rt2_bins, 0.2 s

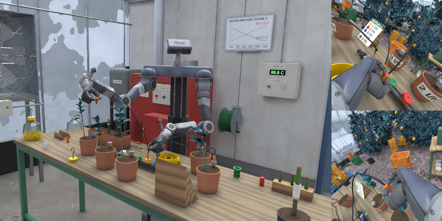R 695 -333 403, 18 82 -54, 98 -22 0, 2, tips 17 34 106, 18 57 108, 7 45 62, -10 43 56, -22 42 51. L 569 -82 102, 47 -74 -47, -85 -53 0, 1, tips 18 -35 106, 19 -58 107, 6 -45 62, -10 -43 55, -22 -42 50. Base. Camera 2078 326 624, -97 -19 -18, -20 98 3

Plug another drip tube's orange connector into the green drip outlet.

0 128 128 128 128 128 128 255 128 128 128 128 128 128 128 128 128 128 128 128 128 128 128 128 128 128 128 128 128 255 128 133 132 128 124 132 128 128 128 128 128 128 128 128 128 128 128 128
